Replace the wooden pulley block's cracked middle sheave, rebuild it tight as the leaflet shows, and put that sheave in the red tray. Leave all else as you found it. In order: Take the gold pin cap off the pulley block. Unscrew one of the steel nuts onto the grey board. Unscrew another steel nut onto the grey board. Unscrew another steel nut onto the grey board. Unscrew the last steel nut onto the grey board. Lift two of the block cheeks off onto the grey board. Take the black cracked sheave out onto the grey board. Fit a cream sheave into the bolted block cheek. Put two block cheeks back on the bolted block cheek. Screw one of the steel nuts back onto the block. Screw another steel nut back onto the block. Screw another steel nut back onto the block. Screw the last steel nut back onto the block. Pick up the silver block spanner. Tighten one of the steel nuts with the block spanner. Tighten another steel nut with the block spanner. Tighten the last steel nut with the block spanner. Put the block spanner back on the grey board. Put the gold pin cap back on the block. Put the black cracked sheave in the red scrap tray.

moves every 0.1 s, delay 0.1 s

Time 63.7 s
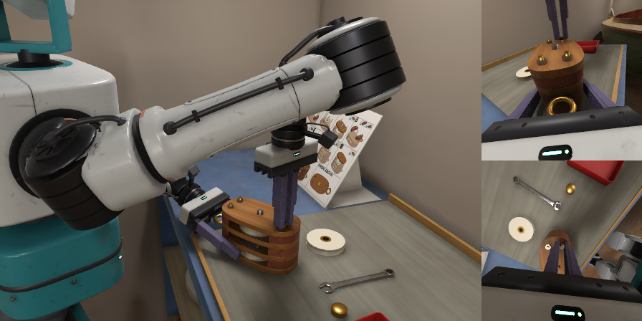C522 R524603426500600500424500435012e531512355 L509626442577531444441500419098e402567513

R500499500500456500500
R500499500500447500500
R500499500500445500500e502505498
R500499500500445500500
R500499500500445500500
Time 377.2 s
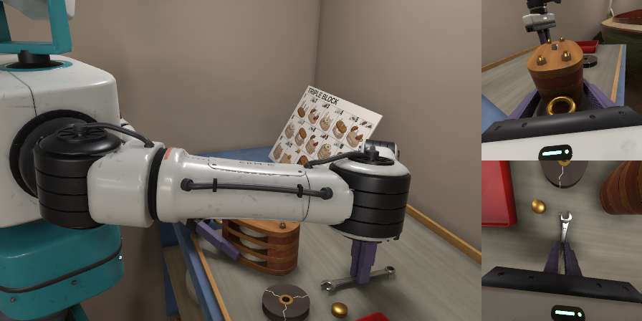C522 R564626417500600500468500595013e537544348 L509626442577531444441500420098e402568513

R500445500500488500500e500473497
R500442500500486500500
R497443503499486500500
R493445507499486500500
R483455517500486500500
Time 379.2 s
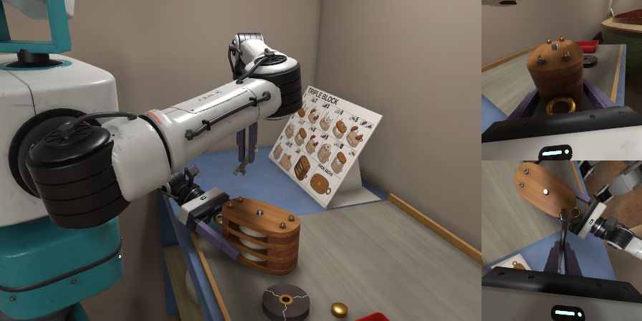C522 R504594476500600499402500519013e513530402 L509626442577531444441500420098e402567513

R500519501501496500500
R500508499
R501501499500500500500
R501500500
hold
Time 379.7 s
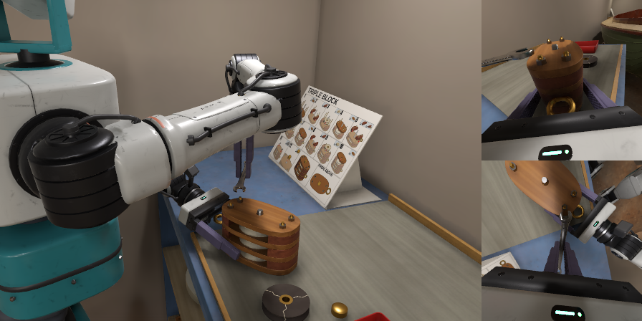C522 R504599476500600500401500516013e514533402 L509626442577531444441500420098e402567513

hold
R499506500
R499511499
R500511496
R501508493
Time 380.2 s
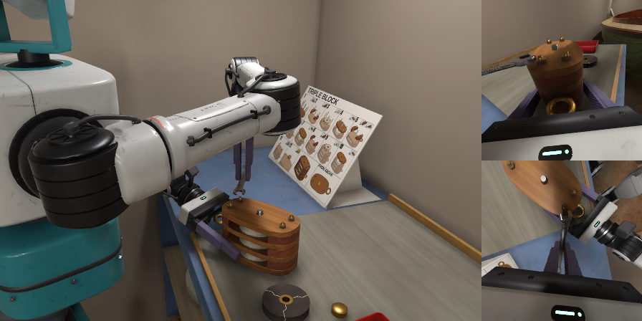C522 R503602476500600500401500516013e515535401 L509626442577531444441500420098e402567513

R500505491
R501502489
R500500492
R500500497
hold
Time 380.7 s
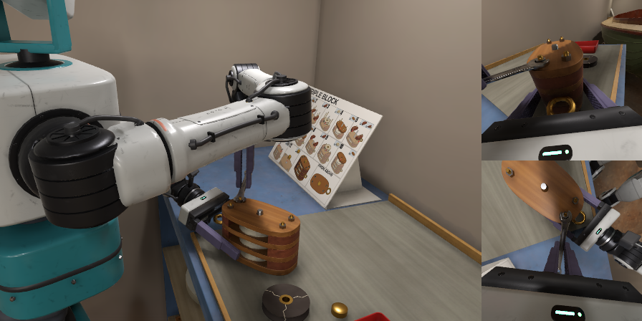C522 R504604472500600500401500515013e518535398 L509626442577531444441500419098e402567513

hold
R508500498500512500500
R515500496500524500500
R518500494500529500500
R517500492500530500500
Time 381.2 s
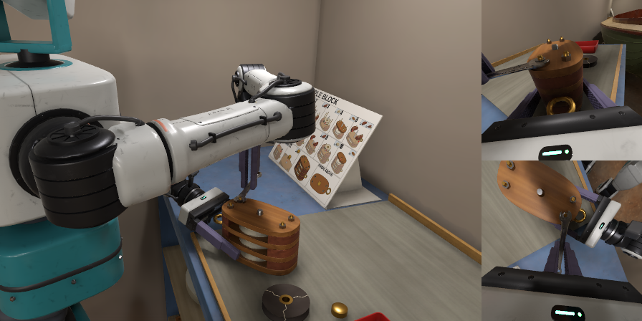C522 R509604470500600500409500542013e520535396 L509626442577531444441500420098e402567513

R516500490500530500500
R514500488500528500500
R512500489500525500500
R509500490500520500500
R505500494499512500500
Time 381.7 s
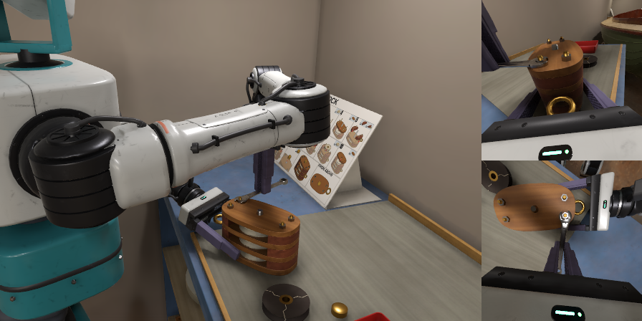C522 R516604465500600501439499579013e524535390 L509626442576531443440501420098e402567513

hold
R500500499
hold
hold
R502500497500506500500
R503500494500510500500
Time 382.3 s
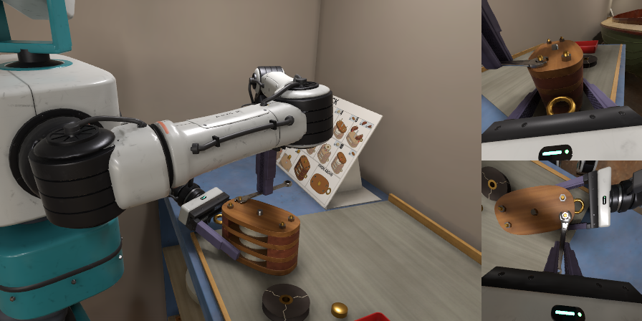C522 R517604464500600500444500583013e524535389 L509626442576531443440501420098e402567513

R504500493500512500500
R503500493500512500500
R502500495500508500500
hold
hold
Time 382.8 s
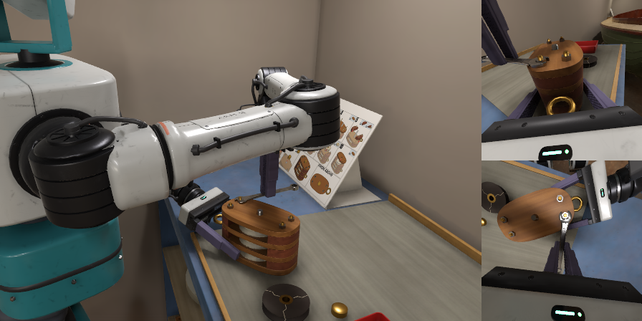C522 R518604462500600501456499590013e526534387 L509626442576531443440501420098e402567513

R501500496499506500500
R502500493499511500500
R502500492500513500500
R502500493500512500500
R501500495499508500500
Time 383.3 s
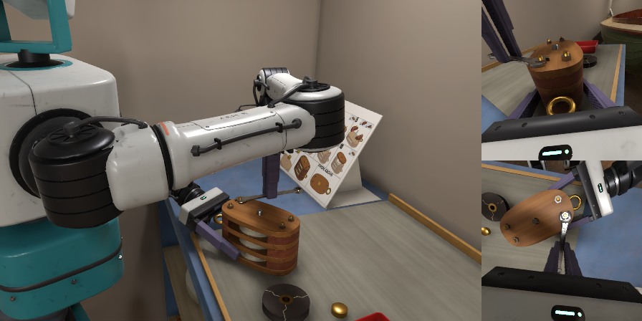C522 R519604459500600501470499596013e527534384 L509626442576531443440501420098e402567513

hold
hold
R500500496500506501500
R501500493500511501500
R501500492500513500500
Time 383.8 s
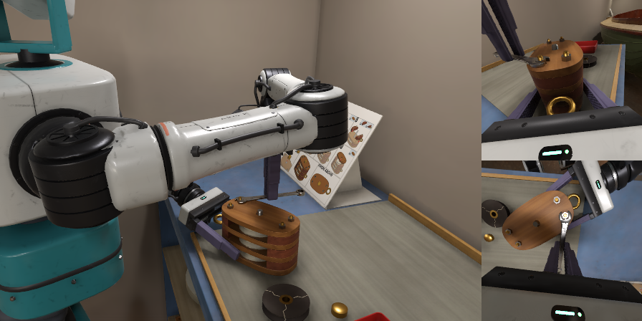C522 R520604458500600501479499598013e528534382 L509626441576531443440501420098e402567513

R500500492499512500500
R499500495499508500500
R499500498
hold
hold
R499500496500507501500
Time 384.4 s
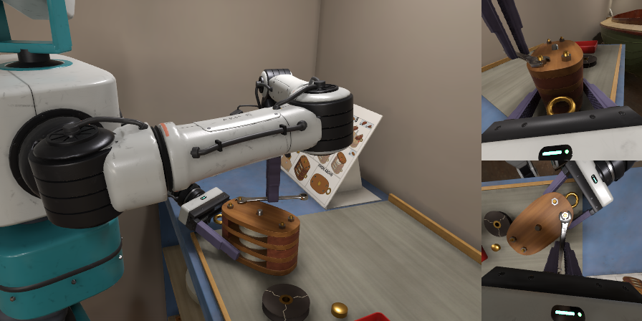C522 R520604456501600500490500599013e529534381 L509626441576531443440501420098e402567513

R499500492500512501500e502494495
R499500494500509501500e501494497
Re501500498
hold
hold
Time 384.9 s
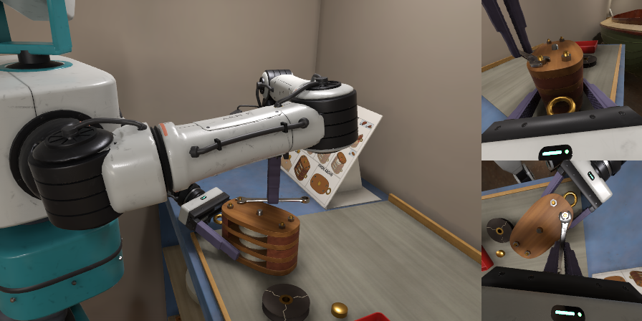C522 R520604454500600501500499600013e530533379 L509626441576531443440501420098e402567513

R498500495499507500500
R498500492499512500500
R498500494499510501500
hold
hold
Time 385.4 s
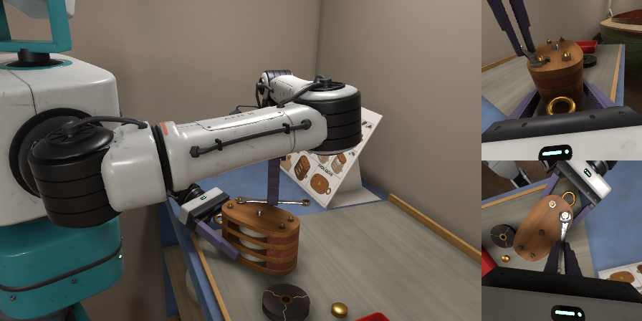C522 R520604452501600500510500599013e530532377 L509626441576531443440501420098e402566513

R498500496500507501500
R497500493500512501500
R497500494500509501500
R498500498
hold
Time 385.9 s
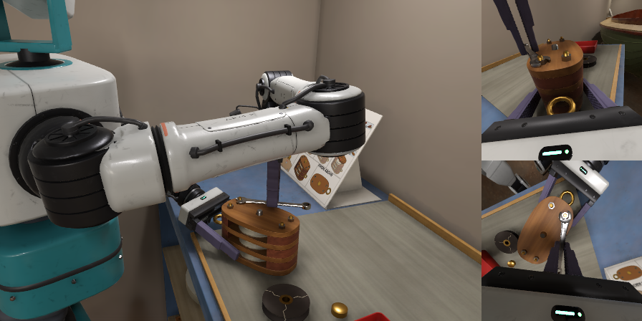C522 R520604450501600501520499598013e531532375 L509626441576531443440501420098e403566513

hold
R497500496499508501500
R496500493499512501500
R497500495500509501500
hold
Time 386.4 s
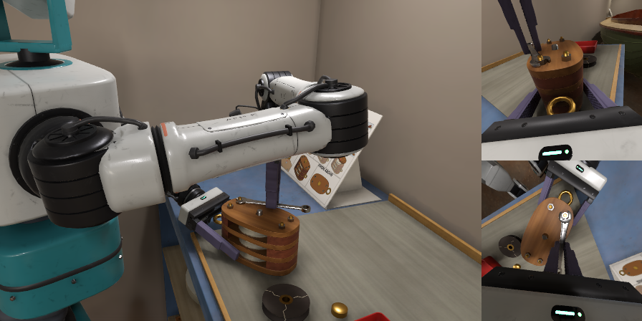C522 R520604448501600500529499596013e532532374 L509626441576531443439501420098e403566513

hold
R496500495499509501500
R495500492499514501500
R496500493500511501500
R497500496499506501500
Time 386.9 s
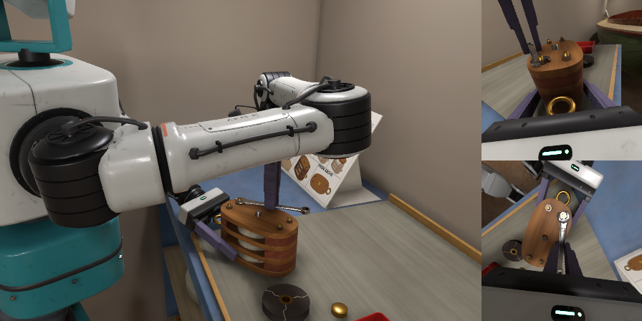C522 R519604447501600501538498592014e532532372 L508626440574531440437501422098e405564513

hold
hold
R498500500499499501500
R499500503499495501500
R500500505499492501500
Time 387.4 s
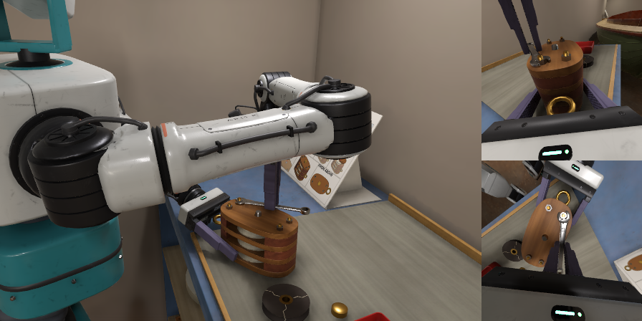C522 R519604447501600500533500594013e532532373 L508626440574531441437501422098e405564513

R501500507500492501500
R500500505
R499499503501498500500
hold
hold
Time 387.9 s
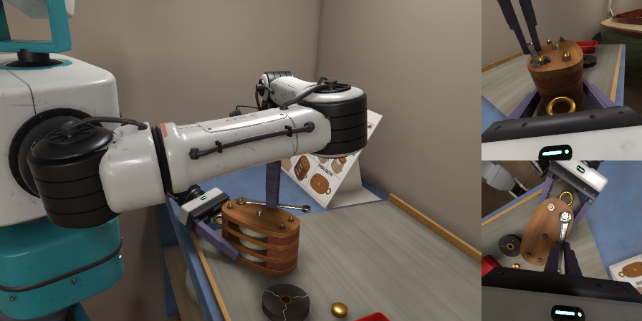C522 R520604448500600500526500597013e531532374 L509626441576531443440500420098e402567513

R499500503500496500500
R500500505500493500500
R500500504
R501500502
R503500501
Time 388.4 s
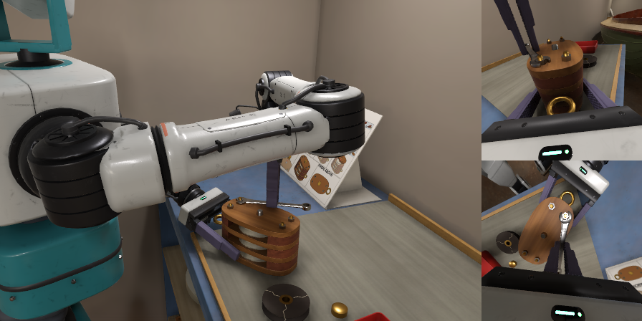C522 R520604449500600500520500598013e531532376 L509626441576531443440500420098e402567513

R505500501
R507500501
R508500501
R507499501
R505499501
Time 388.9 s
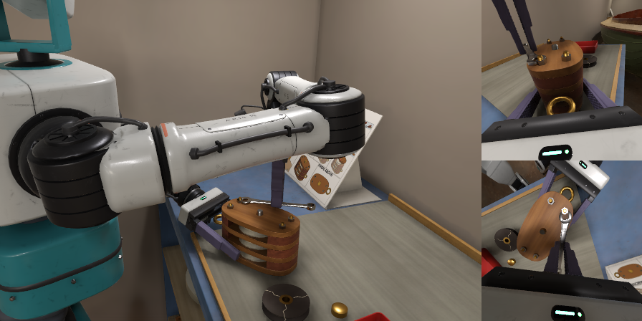C522 R523604450500600500520500598013e531533375 L509626441576531443440500420098e402567513

hold
R501500500
hold
hold
R501489500500498500500
R505479497500495500500
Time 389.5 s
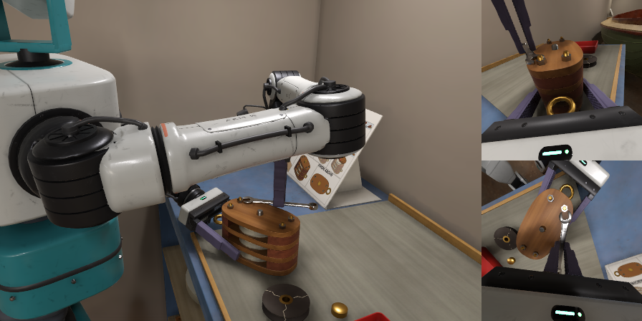C522 R524602450501600500519500598013e531532375 L509626441576531443440500420098e402567513

R519482484500489500500
R534492471500482501500
R541497466500479501500
R539500467499480500500
R529504476499485499500
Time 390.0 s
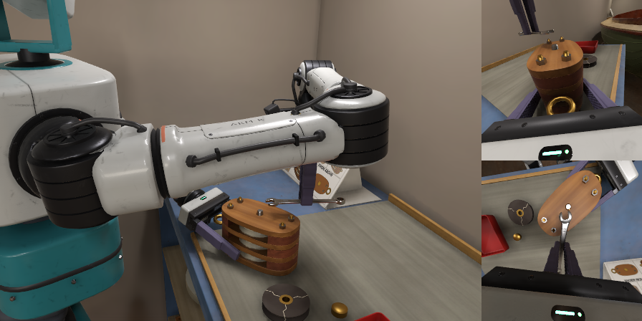C522 R541597436500600500488500599013e535531361 L509626441576531443440501420098e402567513

R518507485499490500500
R508506493500495500500
hold
R500500501500500499500
hold
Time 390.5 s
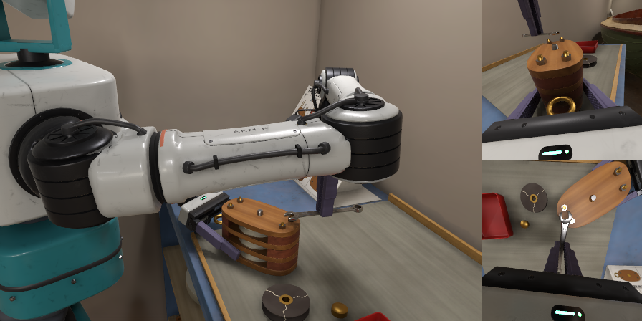C522 R546599432500600500479500598013e536533357 L509626441576531443440500420098e402567513

R500501500
R500506500
R499511500
R497511499
R494508498e500498497
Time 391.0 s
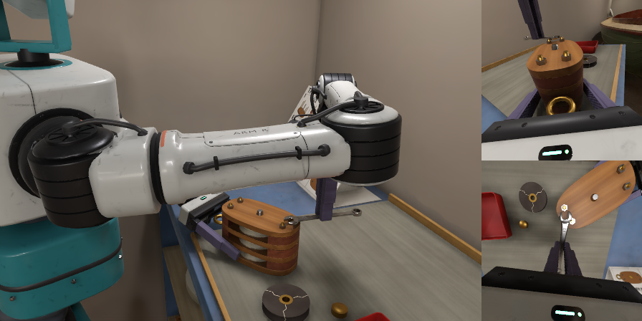C522 R545603432500600500479500598013e536534357 L509626441576531443440501420098e402567513

R491505496e500497495
R490503494
R490502496
hold
hold
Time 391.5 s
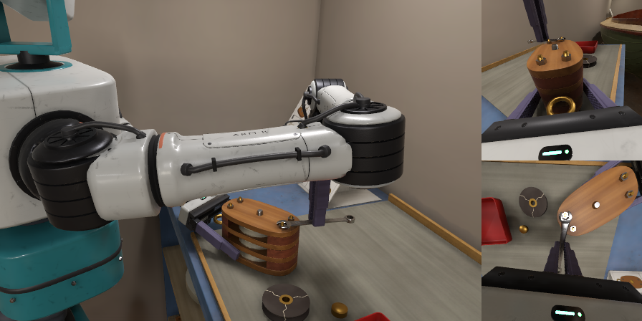C522 R542604430501600500478500598013e536533355 L509626441576531443440500420098e402567513

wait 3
R500499501
hold
hold
R501500493500513501500
R502500485500526501500
R499500481500531501500
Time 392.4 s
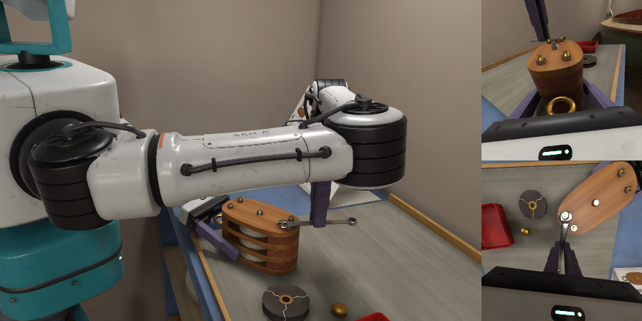C522 R542604426500600500501500600013e536533352 L509626441576531443440501420098e402567513

R497500480500532500500
R495500481499532501500
R493500482499531501500
R492500486500527501500
R492500489500521501500
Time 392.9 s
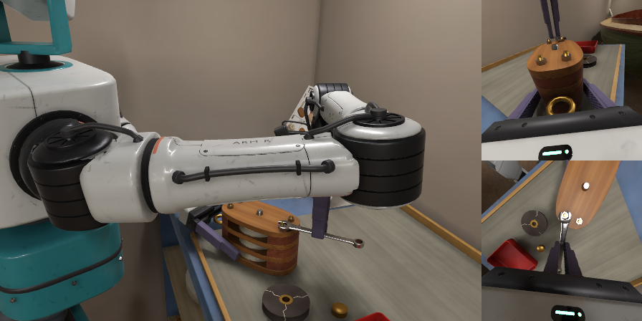C522 R540604417501600500548499588013e536533342 L509626441576531443440500420098e402567513

R495500495500513501500
R497500499
hold
hold
R496500499500507501500
R495500496500512501500
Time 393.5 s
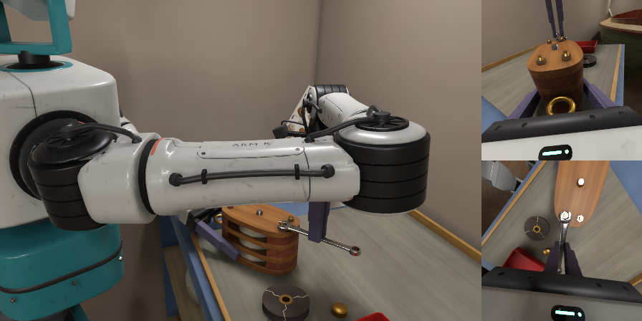C522 R539604415501600500557500582013e536533340 L509626441576531443440500420098e403566513

R494500495500514501500
R494500496500513501500
hold
R497500501501504501500
hold
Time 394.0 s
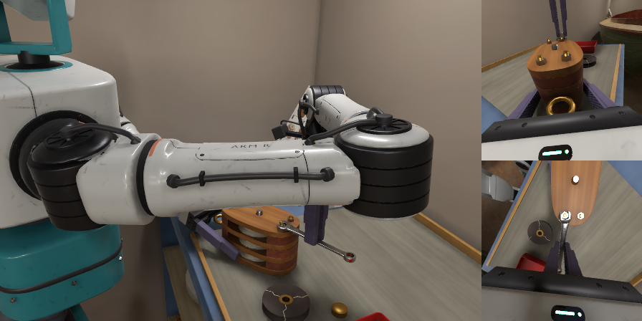C522 R537604413501600499569500572013e536533338 L509626441576531442439501420098e403566513

hold
R496500500500507501500
R494500497500512501500
R493501497501514501500e499496494
R493501497501513501500e499497495
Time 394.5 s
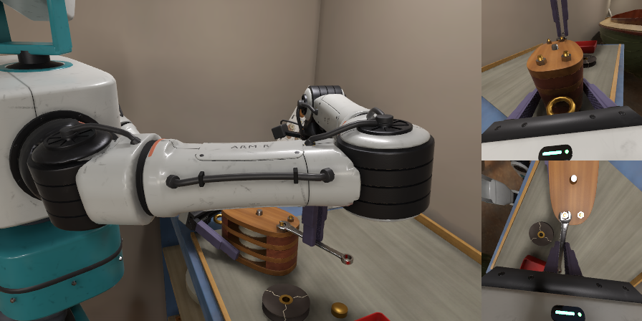C522 R536604411501600499576500565013e536533336 L509626442576531442439500421098e403566513

R495500499501509501500
hold
R498500502
hold
R498500502500503501500
R496500501500507501500
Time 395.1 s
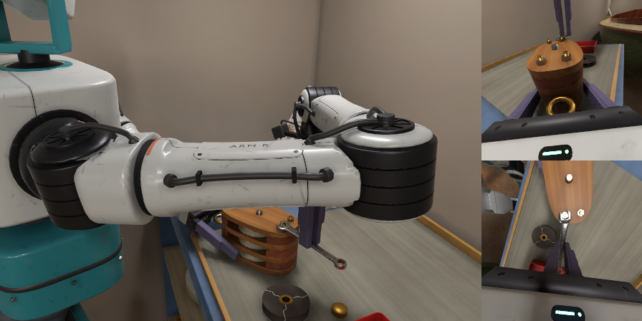C522 R535604410501600499581500558013e535533336 L509626442576531442439500421098e403566513

R494500499501511501500
R492500499501513501500
R492500499501513501500
R494500500501509501500
R497500502
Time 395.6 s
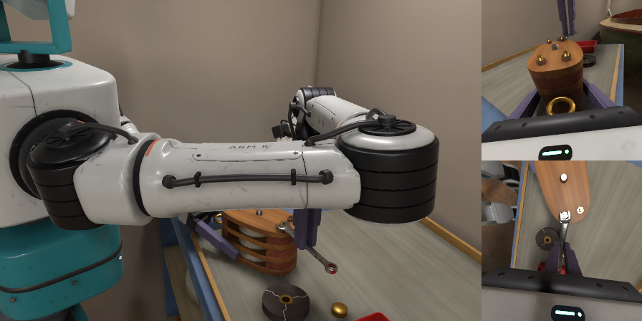C522 R532604409501600499589500545013e535533334 L509626442575531442439501421098e403565513

hold
hold
R495500501501509501500
R492500500501514501500
R492501500501512501500
hold
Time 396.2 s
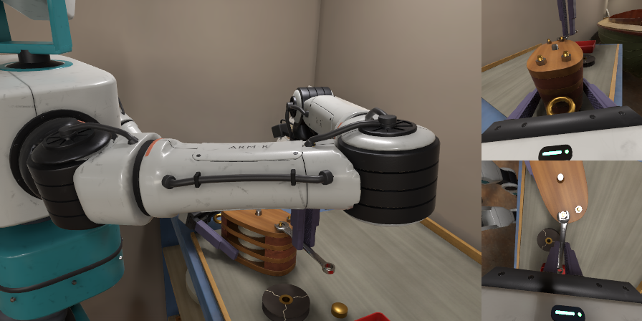C522 R531604408501600499593499536014e535532334 L508626441574531441437501422098e405563514

hold
hold
R499501504501499502500
R502501505501495502500
R504501506501492501500
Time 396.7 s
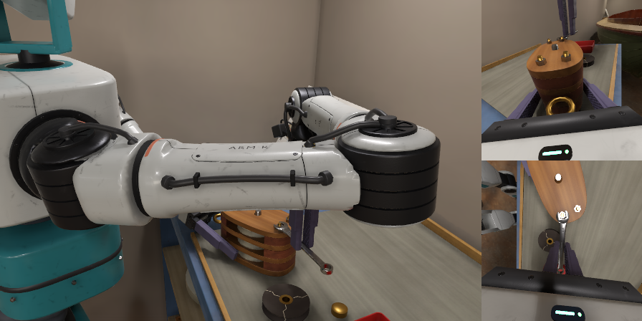C522 R531604408500600499592500539014e535533334 L508626441575531441438501422098e404564513

R505500506501493500500
R503500504501496500500
R501500503
hold
hold
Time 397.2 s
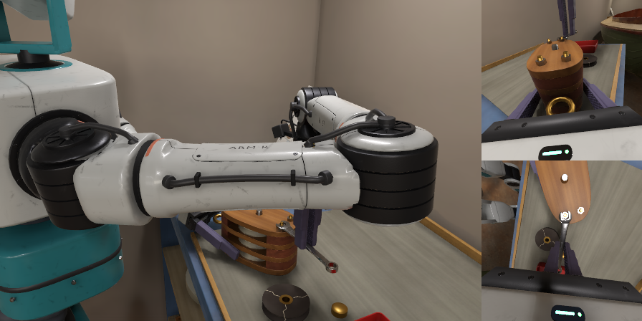C522 R533604409500600499588500548013e535533335 L509626442576531444440501420098e402567513

R501500504501497500500
R502500505501494500500
hold
R501500502
R502500500
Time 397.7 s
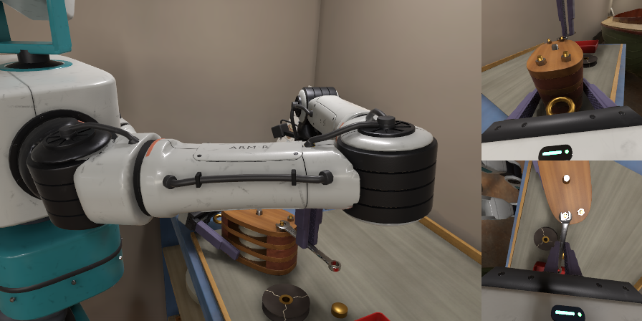C522 R534604410500600500585500552013e535533335 L509626442577531444441501419098e401567513

R503500499
R505500496
R507500495
R506500496
R504500497
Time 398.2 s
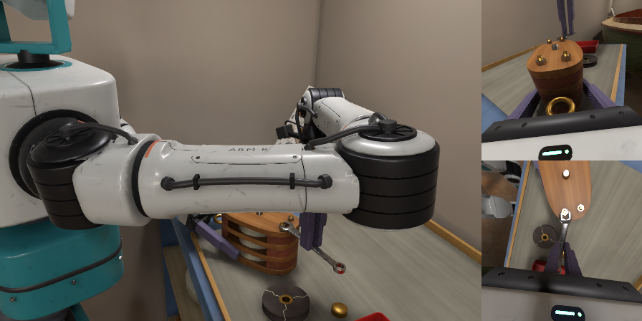C522 R536604408500600500585500552013e535534333 L509626442577531444441501419098e401568513

hold
hold
hold
hold
R500490500
R498482502
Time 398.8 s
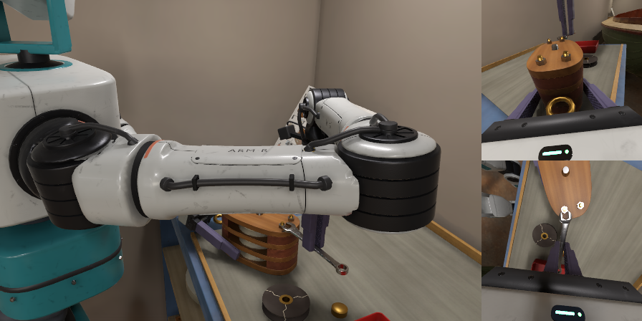C522 R536601408500600500585499552013e535533333 L509626442577531444441501419098e401568513

R485483510500501500500e501490512
R471489521499502500500e503490523
R462495527499502500500e503491531
R460499529500502501500e501492535
R461500528501502501500
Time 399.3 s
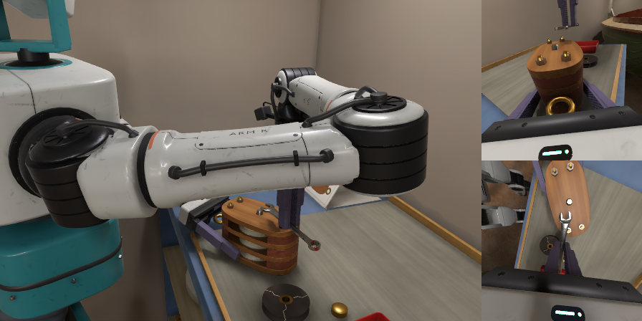C522 R519597420500600499587500549013e536528345 L509626442577531444441501419098e402568513

R464501525501502500500
R475504518
R486507510500501501500
R494505504
hold
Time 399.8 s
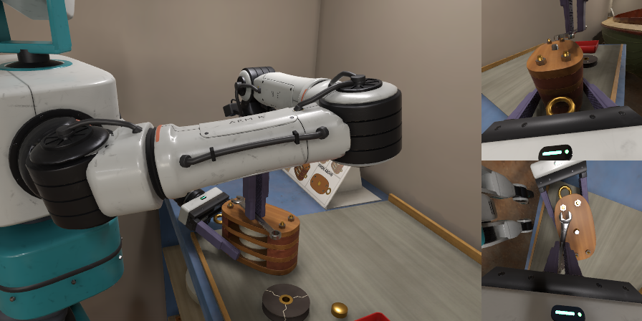C522 R509599427500600499588500547013e535528357 L509626442577531444441501419098e402568513

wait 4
R501500499
hold
hold
hold
R499506499
